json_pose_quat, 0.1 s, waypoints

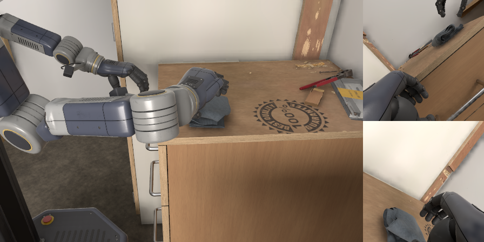R 491 -88 248, 31 56 -77, 39 66 64, 43, tips 15 17 124, 21 76 125, 4 75 125, -12 74 122, -28 76 109. L 323 163 140, 47 -9 -88, -86 17 -48, 30, tips 15 -24 124, 21 -70 125, 4 -69 125, -13 -70 122, -27 -72 109. Base. Camera 411 -671 561, 5 85 -53, 100 -6 0
{"right": {"position": [0.491, -0.088, 0.248], "rotation": [0.081, 0.245, 0.907, 0.333], "gripper": 0.043, "thumb": [0.015, 0.017, 0.124], "index": [0.021, 0.076, 0.125], "middle": [0.004, 0.075, 0.125], "ring": [-0.012, 0.074, 0.122], "little": [-0.028, 0.076, 0.109]}, "left": {"position": [0.323, 0.163, 0.140], "rotation": [0.156, -0.615, 0.749, -0.191], "gripper": 0.030, "thumb": [0.015, -0.024, 0.124], "index": [0.021, -0.070, 0.125], "middle": [0.004, -0.069, 0.125], "ring": [-0.013, -0.070, 0.122], "little": [-0.027, -0.072, 0.109]}, "base": [0.000, 0.000, 0.000]}

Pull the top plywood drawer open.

{"right": {"position": [0.493, -0.099, 0.269], "rotation": [0.067, 0.321, 0.908, 0.261], "gripper": 0.041, "thumb": [0.015, 0.018, 0.124], "index": [0.021, 0.074, 0.126], "ring": [-0.013, 0.074, 0.122], "little": [-0.027, 0.077, 0.109]}, "left": {"position": [0.323, 0.164, 0.140], "rotation": [0.157, -0.617, 0.748, -0.188], "gripper": 0.031, "thumb": [0.016, -0.024, 0.124]}, "base": [-0.001, 0.000, 0.000]}
